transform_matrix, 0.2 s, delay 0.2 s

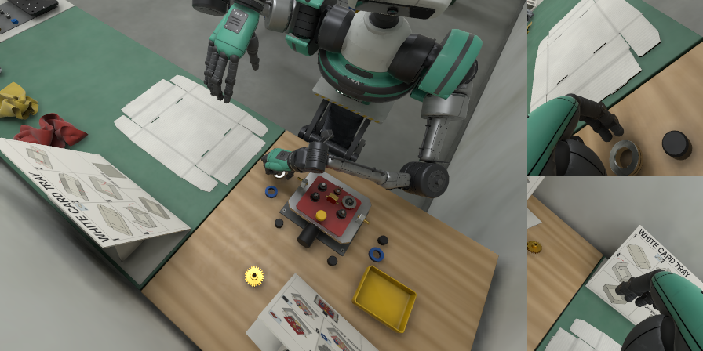R 463 -179 359, 0 0 -100, 100 0 0, 96, tips 15 -12 123, 21 106 124, 4 106 125, -13 107 122, -28 104 102. L 430 -70 23, 0 0 -100, 7 100 0, 50, tips 15 -14 124, 24 -77 125, 6 -80 125, -10 -41 61, -22 -40 55. Base. Camera 833 103 766, -42 -24 -87, -54 84 3
right matrix: 0.002 1.000 -0.001 0.463 1.000 -0.002 0.000 -0.179 0.000 -0.001 -1.000 0.359; gripper: 0.096; thumb: 0.015 -0.012 0.123; index: 0.021 0.106 0.124; middle: 0.004 0.106 0.125; ring: -0.013 0.107 0.122; little: -0.028 0.104 0.102
left matrix: -0.998 0.067 -0.004 0.430 0.067 0.998 0.001 -0.070 0.004 0.000 -1.000 0.023; gripper: 0.050; thumb: 0.015 -0.014 0.124; index: 0.024 -0.077 0.125; middle: 0.006 -0.080 0.125; ring: -0.010 -0.041 0.061; little: -0.022 -0.040 0.055
base: 0.000 0.000 0.000

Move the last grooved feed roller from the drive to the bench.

left matrix: -0.994 0.108 -0.003 0.433 0.108 0.994 0.001 -0.043 0.003 0.001 -1.000 0.110; gripper: 0.048; thumb: 0.015 -0.015 0.124; middle: 0.007 -0.079 0.125; ring: -0.010 -0.041 0.064; little: -0.022 -0.040 0.057
